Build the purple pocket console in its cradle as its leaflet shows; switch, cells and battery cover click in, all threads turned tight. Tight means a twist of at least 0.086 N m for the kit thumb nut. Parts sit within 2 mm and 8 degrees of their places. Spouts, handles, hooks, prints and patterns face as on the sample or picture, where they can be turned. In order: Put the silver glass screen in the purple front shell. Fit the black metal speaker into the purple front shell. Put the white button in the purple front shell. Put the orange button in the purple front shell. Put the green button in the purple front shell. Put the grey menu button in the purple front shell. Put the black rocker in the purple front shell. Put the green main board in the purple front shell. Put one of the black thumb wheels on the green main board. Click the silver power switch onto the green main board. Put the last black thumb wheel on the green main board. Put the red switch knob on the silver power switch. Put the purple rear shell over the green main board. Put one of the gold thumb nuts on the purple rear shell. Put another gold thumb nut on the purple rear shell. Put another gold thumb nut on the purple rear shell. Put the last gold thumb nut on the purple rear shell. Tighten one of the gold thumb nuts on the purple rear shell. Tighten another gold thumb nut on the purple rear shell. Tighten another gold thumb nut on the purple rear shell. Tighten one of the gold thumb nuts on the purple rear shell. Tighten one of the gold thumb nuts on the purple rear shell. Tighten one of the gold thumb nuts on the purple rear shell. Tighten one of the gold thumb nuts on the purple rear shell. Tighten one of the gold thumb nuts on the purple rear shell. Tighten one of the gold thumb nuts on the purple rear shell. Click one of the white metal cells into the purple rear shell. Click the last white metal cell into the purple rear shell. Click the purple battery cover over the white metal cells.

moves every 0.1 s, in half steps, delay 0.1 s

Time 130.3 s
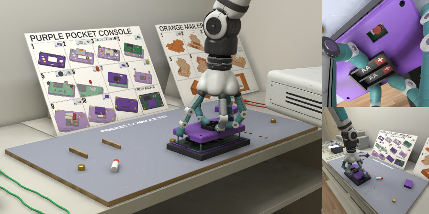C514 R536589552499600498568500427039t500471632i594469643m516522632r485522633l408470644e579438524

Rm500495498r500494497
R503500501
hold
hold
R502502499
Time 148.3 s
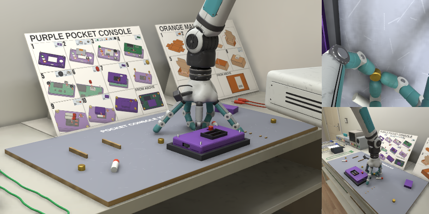C514 R528602588500600500506500600014t500486633i612464630m509512633r491512633l387464629e568455547

Rt500502497i498501502m498498497r501498497l503501503
Ri495502504r501498497l506502505
Rt500504498i494502505m498498498l506502505
R502496499t500503499i494502505m499498499r502498499l506502505
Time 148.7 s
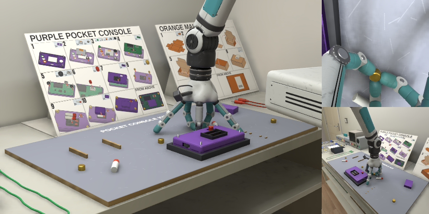C514 R528603587500600500506500600012t500486632i610464631m508511632r491512632l389464631e568455547

R502490499i495501504l506502505
R505482497i495501504l506502505
R515464486i494502504
R527448471
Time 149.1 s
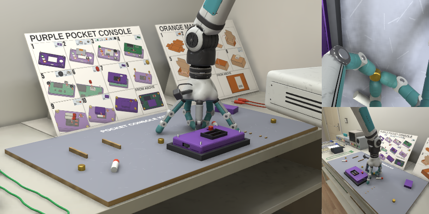C514 R528601587500600500506500600012t500486633i604466636m509511633r492512632l396467637e569454546

R542450455
R552464444
R542482455500502500500m498499499l499500499
R525496472
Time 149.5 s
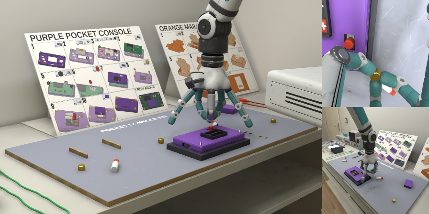C514 R536591578500600500506500600012t500486633i600468639m509511633r492512632l399467639e576444538

R511502488
Rt500503498l502500501
hold
hold
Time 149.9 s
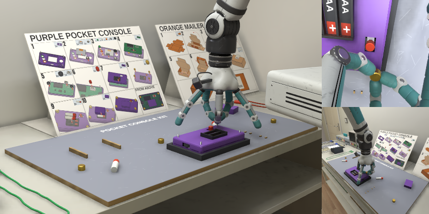C514 R539591575500600500507500600012t500486633i600468639m508511633r492512633l398467638e578443536

R504504500
R504510500
R503512501
R503508501
